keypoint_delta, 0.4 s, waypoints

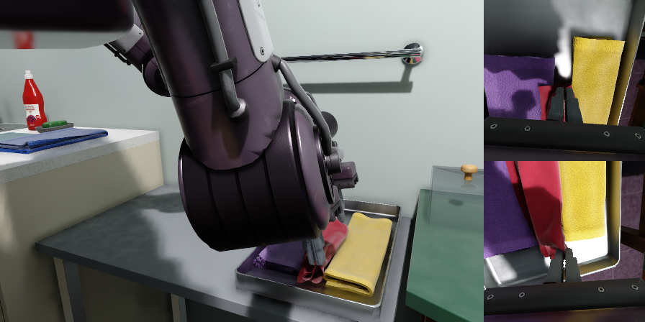R 117 322 568, 20 98 -10, 83 -22 -52, 3. L 207 334 764, 22 97 -6, 85 -22 -48, 3. Base. Camera 1104, -1 25 97, 100 4 0

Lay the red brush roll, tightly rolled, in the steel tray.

R500503500504498498496500502 L500500500498500502505499497 B500501500
